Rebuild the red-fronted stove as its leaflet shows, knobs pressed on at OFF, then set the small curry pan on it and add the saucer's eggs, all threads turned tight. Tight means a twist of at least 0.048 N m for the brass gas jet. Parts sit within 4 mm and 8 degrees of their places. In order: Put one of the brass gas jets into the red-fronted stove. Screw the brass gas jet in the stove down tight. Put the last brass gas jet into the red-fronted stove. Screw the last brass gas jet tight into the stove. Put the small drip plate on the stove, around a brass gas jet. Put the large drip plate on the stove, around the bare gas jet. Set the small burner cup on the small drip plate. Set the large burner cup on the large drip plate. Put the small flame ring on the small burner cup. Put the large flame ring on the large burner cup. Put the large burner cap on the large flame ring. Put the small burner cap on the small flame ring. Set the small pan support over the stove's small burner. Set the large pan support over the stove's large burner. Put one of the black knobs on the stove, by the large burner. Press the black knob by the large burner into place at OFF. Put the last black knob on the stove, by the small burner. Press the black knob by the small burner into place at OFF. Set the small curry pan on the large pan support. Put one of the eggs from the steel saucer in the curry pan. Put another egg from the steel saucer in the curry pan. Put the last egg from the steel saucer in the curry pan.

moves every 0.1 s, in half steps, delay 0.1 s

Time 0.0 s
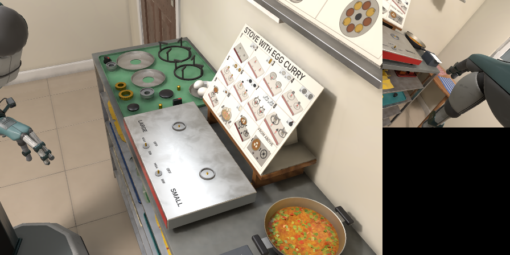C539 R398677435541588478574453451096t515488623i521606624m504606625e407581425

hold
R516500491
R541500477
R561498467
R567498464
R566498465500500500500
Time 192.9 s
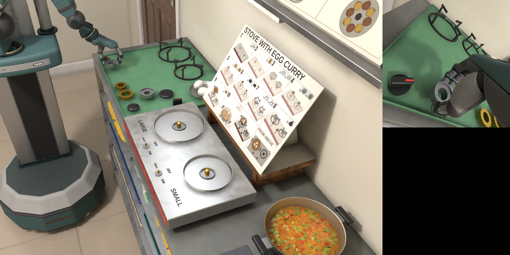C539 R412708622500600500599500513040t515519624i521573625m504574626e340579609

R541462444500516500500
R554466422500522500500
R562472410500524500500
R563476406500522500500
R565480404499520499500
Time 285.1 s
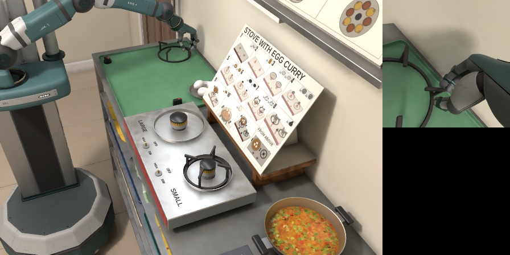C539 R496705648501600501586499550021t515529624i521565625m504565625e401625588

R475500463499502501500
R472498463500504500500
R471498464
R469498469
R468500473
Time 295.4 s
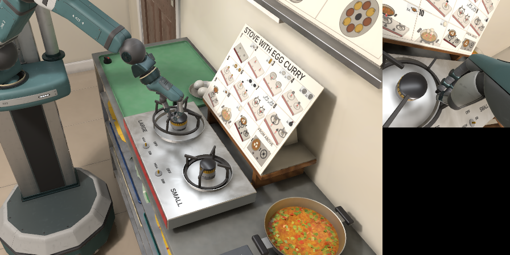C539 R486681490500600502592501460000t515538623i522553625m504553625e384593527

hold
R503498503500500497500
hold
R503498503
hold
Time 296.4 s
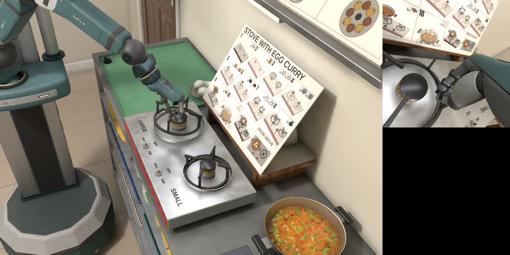C539 R487683490500600502592501460000t515538623i522553625m504553625e384593527

R500526503
R494520500
R494516500
R497510500
hold
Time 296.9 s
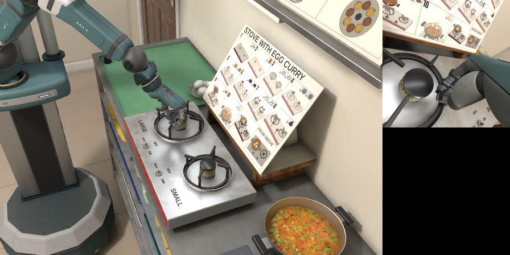C539 R487689490500600502592501460000t515538624i522552625m504553625e386595526

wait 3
Rt501517494i498488495m500495498
Rt500499500i500499500m500499500
Rt500498500i500502500m500502500
Rt500497500i501504500m500504500
Rt500494500i500510500m500509500
Rt500494500i500509500
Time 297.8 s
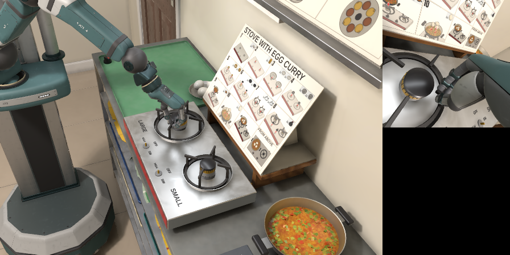C539 R487689490500600502592501460005t514535624i521554625m504556625e387595526

Rt501498500i500505500m500504500
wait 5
R499500499
hold
hold
hold
R499478499
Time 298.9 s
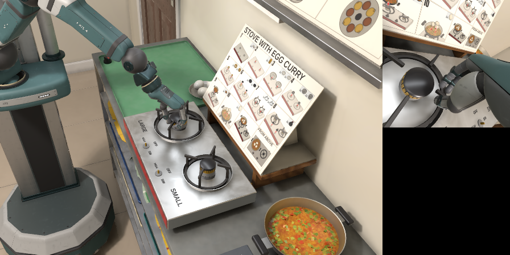C539 R487689490500600502591501460016t515531624i522562625m504562626e387595526

R499460501
R491456514500498500500
R481466530500496500500t500497500i500503500m500503500
R467480556500492500500
R453488580500488500500
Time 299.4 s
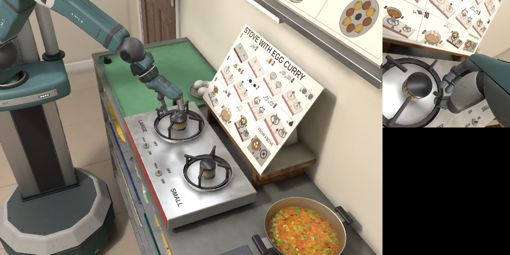C539 R484681494500600502592501461019t515530624i522564625m504564625e383592528

R445498595500486500500
R442504597500484500500
R442510597500482500500
R444512599499482499500
R443514602499480499500
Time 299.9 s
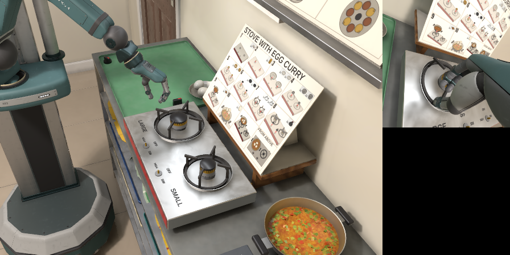C539 R472681514501600501596500472022t515528624i522565625m504565626e370582538

R443516602500480500500
R444516599499478501500
R445518600499476499500
R443520602499476499500
R443520602499476499500
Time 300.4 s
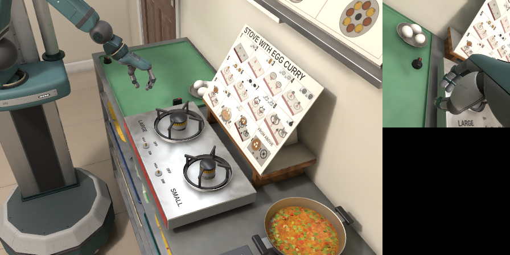C539 R456686541502600499600497493022t515528624i522565625m504565626e359578545

R443520602499474499500
R443520602499472499500
R443522602499472499500
R443524602499470499500
R443526602500470500500
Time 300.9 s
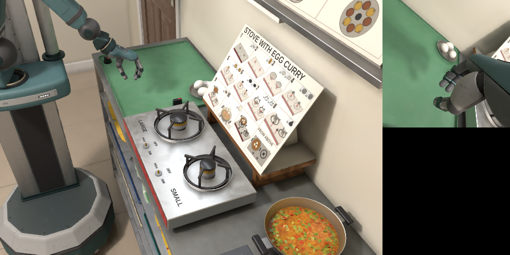C539 R442691565505600498599496517022t515528624i522565625m504565626e352576549

R442526603500470500500
R442526603501468499500
R442526603501468499500
R442528600501468499500
R444528596500470500500
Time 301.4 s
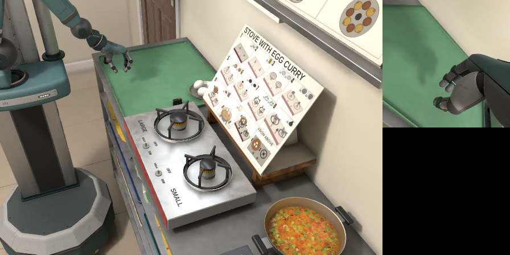C539 R429697587507600498591495540022t515528624i522565625m504565626e351576554

R453526582501474501500
R464520565501482501500
R479512540503490500500
R490504519
hold
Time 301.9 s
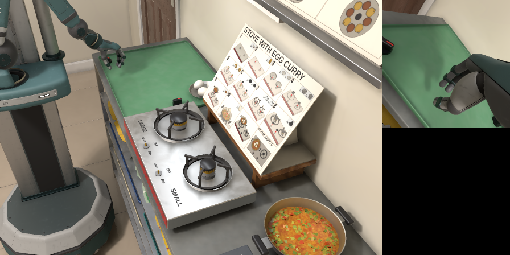C539 R419703604507600500582494557022t515528624i522565625m504565626e354577560

hold
hold
hold
R499500501
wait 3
B496500500
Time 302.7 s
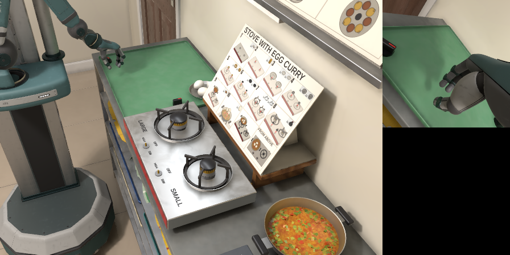C539 R419703605507600500582494557022t515528624i522565625m504565626e354577560

B485500500
B469500500
B454500501
B445500501
B442500500
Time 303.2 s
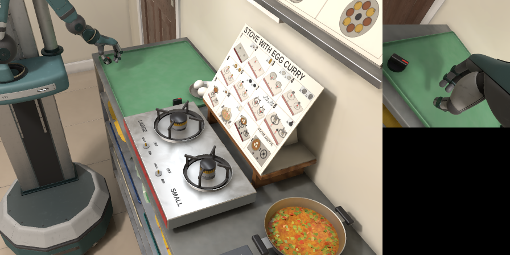C539 R413703618507600500582494557022t515528624i522565625m504565626e350577570

B445500500
B453500500
B466500500
B483500500
hold
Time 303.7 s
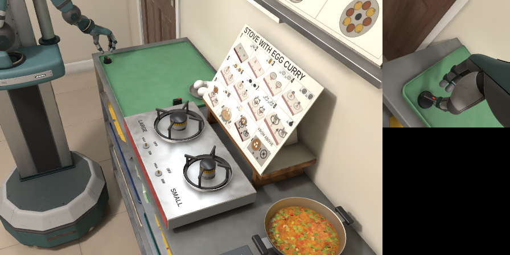C539 R404703639507600500582494557022t515528624i522565625m504565626e340577594

hold
hold
hold
hold
hold
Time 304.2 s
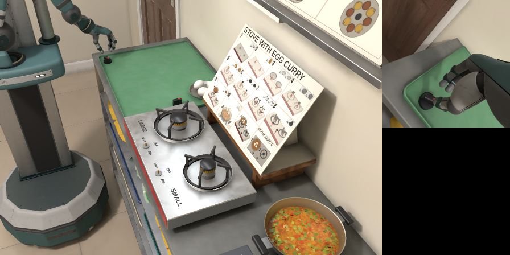C539 R404703639507600500582494557022t515528624i522565625m504565626e340577595

R496510501493488495500
R494522503487476488500t500501500i499499500m500499500
R494534503487476488500t500505499i499496499m500498499
R496540501491484492500t500501500i500499500m500499500
R496536501t500505499i500496499m500498499
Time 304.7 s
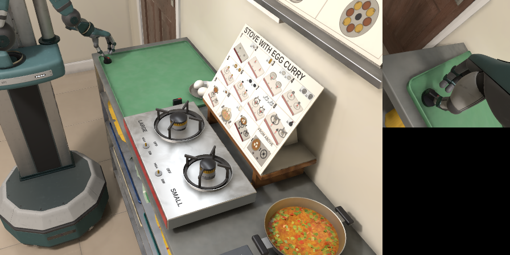C539 R404708639514599494573494568018t515531624i521563625m504564625e343578597

R499528501t501510498i500494498m500496499
R499514501t500499501i500501500m501500500
R500504500t500495501m500501501
Ri500504502m500502501
Rt500503501i500497501m500496501
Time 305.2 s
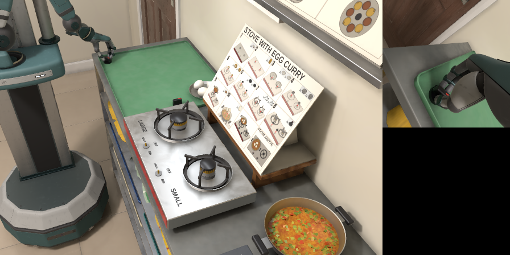C539 R404713639514599493572494569017t515531624i521563625m504563625e348581601

Rt500504500m500495500
Rt500505500i500493499m500494499
Rt500506500i500493500m500494500
Rt500501500i500499500m500499500
Rt501509497i500495498m500498498
